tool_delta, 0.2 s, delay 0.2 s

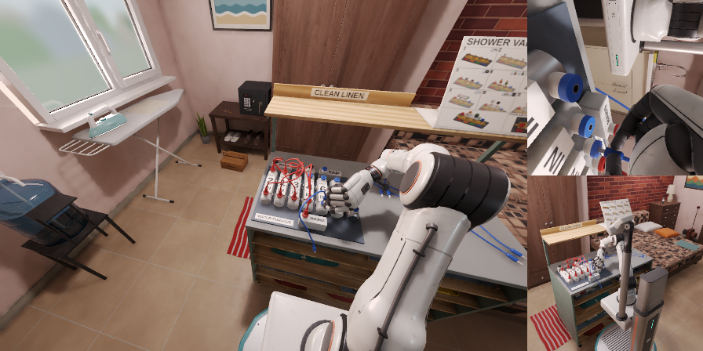R 251 581 469, -74 58 35, -39 7 -92, 0, tips 25 52 155, 26 80 158, 9 64 89, -14 61 79, -32 60 72. Base. Head 14 43. Camera 1541, 0 69 73, 100 0 0

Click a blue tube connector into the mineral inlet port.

R506500497500500500501t503520488i504480487m500500500r500500500l501500500 B500500500
